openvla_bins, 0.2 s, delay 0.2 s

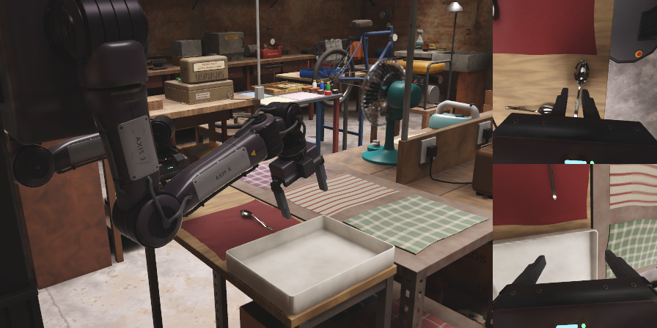R 134 80 1064, 28 84 46, 76 -49 44, 110. L -203 103 1306, 11 93 35, -87 26 -41, 25. Base. Camera 526, -3 -95 -30

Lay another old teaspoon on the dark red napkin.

128 128 128 128 128 128 255 128 133 130 125 127 132 57 128 128 128
